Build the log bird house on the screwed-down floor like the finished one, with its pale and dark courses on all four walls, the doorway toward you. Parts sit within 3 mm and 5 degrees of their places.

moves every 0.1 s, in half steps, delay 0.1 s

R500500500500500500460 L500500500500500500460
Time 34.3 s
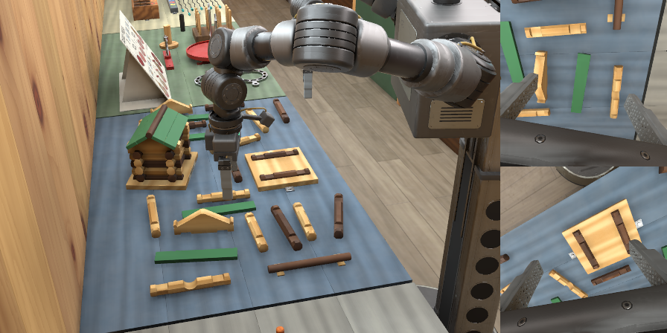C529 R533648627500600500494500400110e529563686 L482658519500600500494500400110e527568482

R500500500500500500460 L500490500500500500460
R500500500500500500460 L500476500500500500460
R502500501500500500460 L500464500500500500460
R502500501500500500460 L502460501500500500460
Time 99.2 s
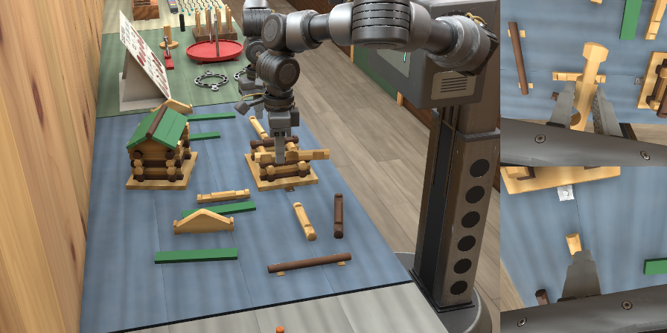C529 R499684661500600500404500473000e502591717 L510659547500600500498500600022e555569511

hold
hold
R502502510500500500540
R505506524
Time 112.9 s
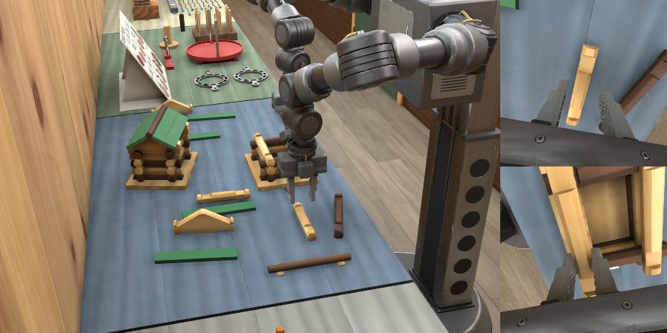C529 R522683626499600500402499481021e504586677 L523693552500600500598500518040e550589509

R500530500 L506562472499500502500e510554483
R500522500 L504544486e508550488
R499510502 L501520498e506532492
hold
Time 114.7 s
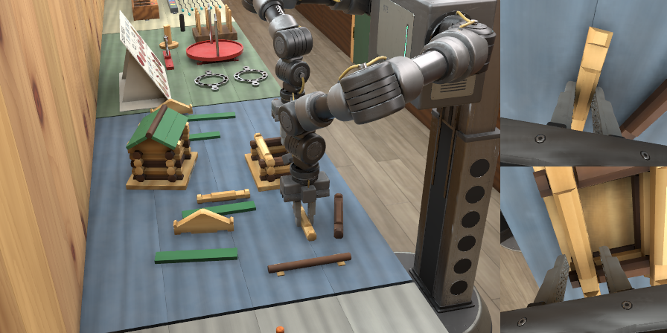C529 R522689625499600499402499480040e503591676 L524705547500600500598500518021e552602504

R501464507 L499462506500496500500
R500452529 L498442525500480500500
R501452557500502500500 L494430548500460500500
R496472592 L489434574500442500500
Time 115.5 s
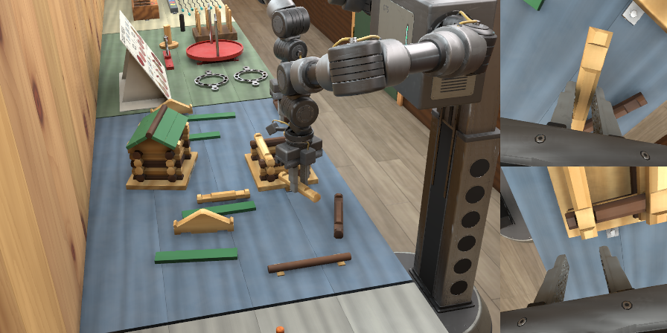C529 R521681647499600499402499481040e501585698 L521687564500600500579500561021e544592514

R497512626e515508629 L486456595500420500500e457452588
R498514628e524516633 L486466596500420500500e461460588
R495514629501502498500e535516638 L485476598500420500500e464480587
R495514629 L485484592500424500500e466496581
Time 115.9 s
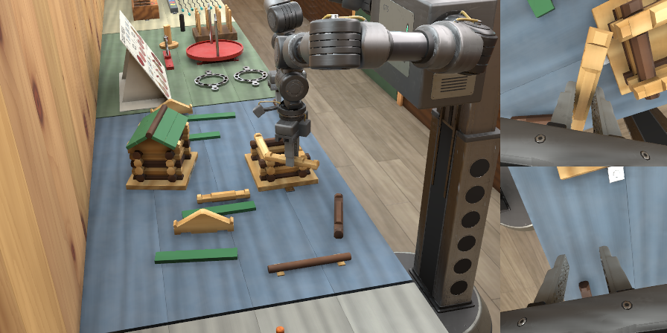C529 R521683671499600499402499481040e504586723 L519679582500600500537500593021e536585530

R495514625503502499500 L486488581500430500500e472498573
R497512619502502501500 L489490565502442501500e482488560
R496512608 L493492550502458501500e490482548
R498510589 L497496527502476501500e497480531
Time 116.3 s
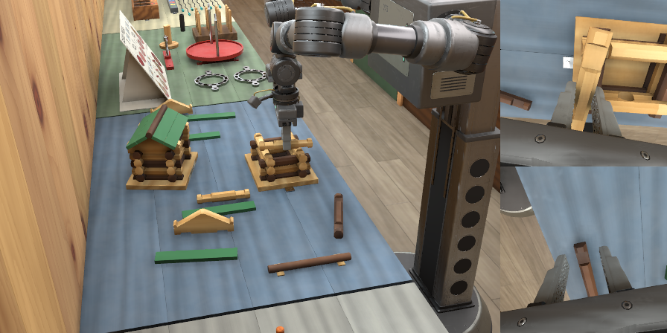C529 R520686696500600500402500483040e515590750 L516677598500600500491500600021e531583545

R498506565 L500498511e499492513
R498502534
R500500511
hold
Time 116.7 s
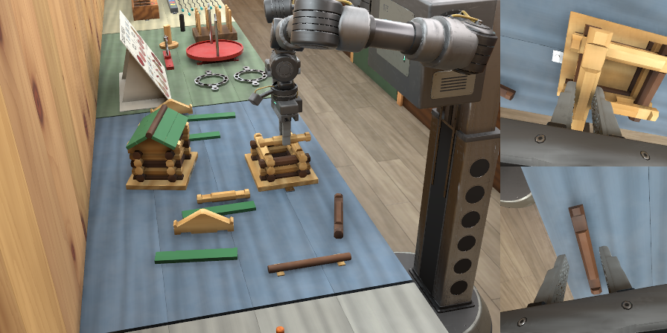C529 R520688710500600499401500483040e526593764 L516676602500600500480500598021e530581548

hold
R500500500
L500508500497500501500
L499526497
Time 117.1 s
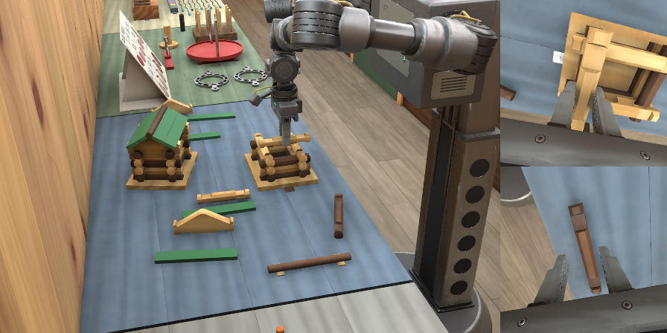C529 R520688710500600500401500483040e526593764 L516676602500600500481500598021e530581548

L500540496
L499542497
L501534498
L500524500
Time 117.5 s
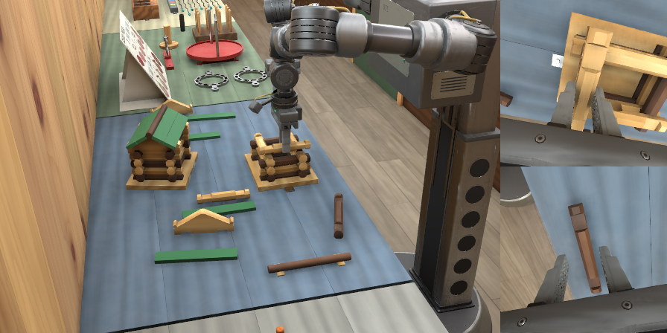C529 R520688710500600500401500483040e526593764 L515682602500600499480501598021e529586549

L502516501
hold
hold
hold
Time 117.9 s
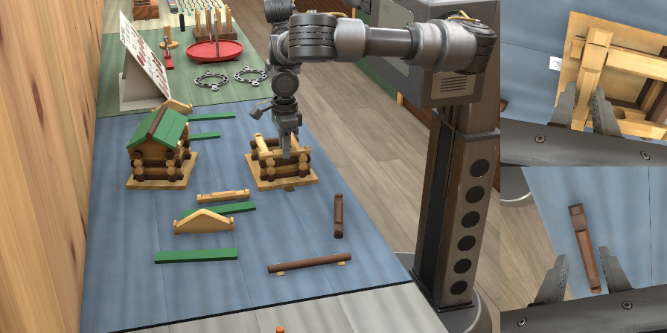C529 R520688710500600500401500483040e526593764 L515686602500600499481501598021e528589549

L500500500499500502519
hold
hold
L500500500500500500500
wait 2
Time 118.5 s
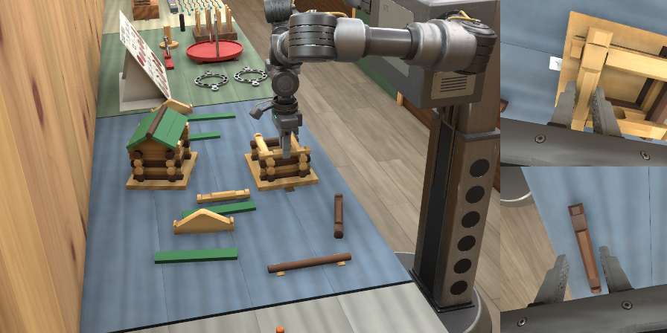C529 R520688710500600500401500483040e526593764 L515686602499600499481501598021e528588550

hold
hold
hold
hold
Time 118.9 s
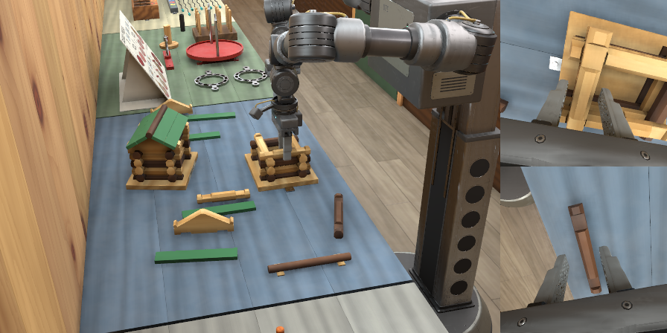C529 R520688710500600500401500483040e526593764 L515686602499600499481501598040e528588550

L500492500
L500474500
L487458494
L466448483
L439458471500502500500
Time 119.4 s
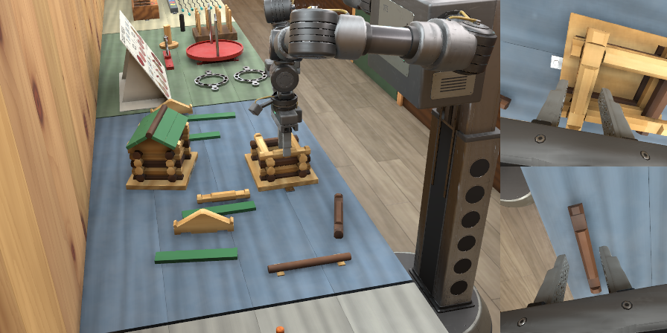C529 R520688710500600500401500483040e526593764 L515682601499600499481501598040e529585549

L412478457
L397504450501504498500e498502504
L392516448
L392524448500504500500
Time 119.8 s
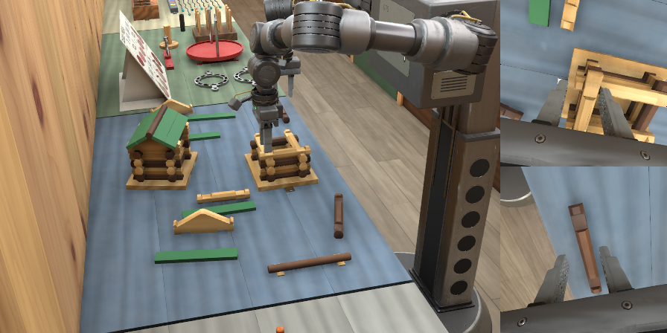C529 R520688710500600500401500483040e526593764 L500677594500600499482501598040e530583547

L395532451
L398536453499504502500
L402536454
L417532461499504502500
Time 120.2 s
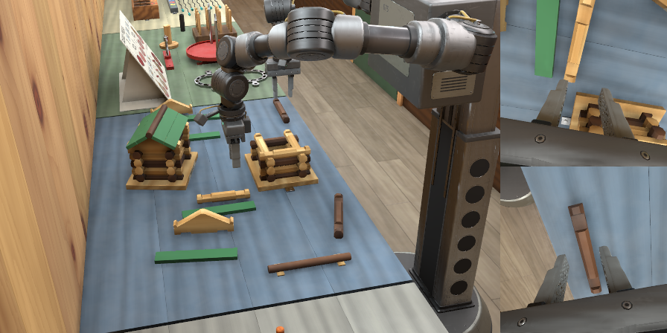C529 R520688710500600500401500483040e526593764 L479682585501600500484500599040e527589554

L435526469
L458516481
L480508491e495526522
hold
